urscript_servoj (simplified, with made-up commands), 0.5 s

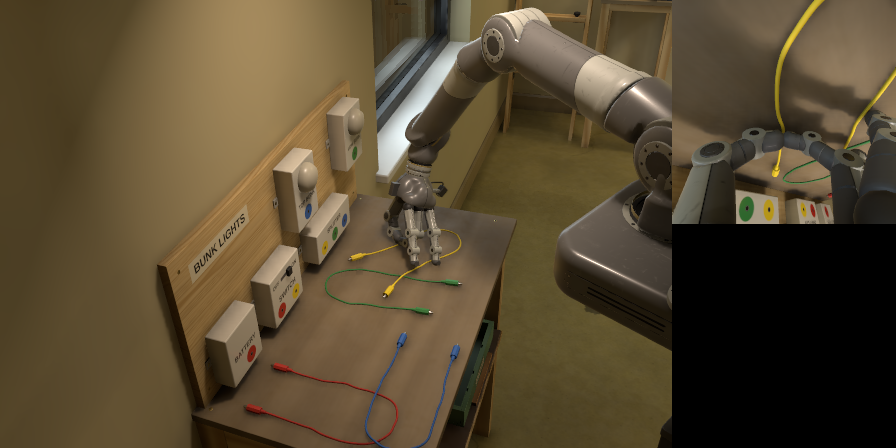R joints 14 76 2 67 -139 -56 -6, 687 -38 8, -4 39 -92, -97 19 12, 0, tips 0 -11 158, 30 110 168, 0 6 161, -30 107 171. Torso joints 932. Camera -273 885 976, 66 -50 -56, -64 -76 -7
servoj([0.2486, 1.3284, 0.0414, 1.1654, -2.4214, -0.9768, -0.1031])
rq_move(255)
set_thumb([0.000, -0.011, 0.158])
set_index([0.030, 0.110, 0.168])
set_middle([0.000, 0.006, 0.161])
set_ring([-0.030, 0.107, 0.171])
set_torso([0.932])

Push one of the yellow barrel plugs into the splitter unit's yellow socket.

servoj([0.2515, 1.3282, 0.0464, 1.1722, -2.4224, -0.9571, -0.1244])
rq_move(211)
set_thumb([0.000, -0.026, 0.158])
set_index([0.030, 0.125, 0.157])
set_middle([0.000, 0.023, 0.160])
set_ring([-0.030, 0.124, 0.157])
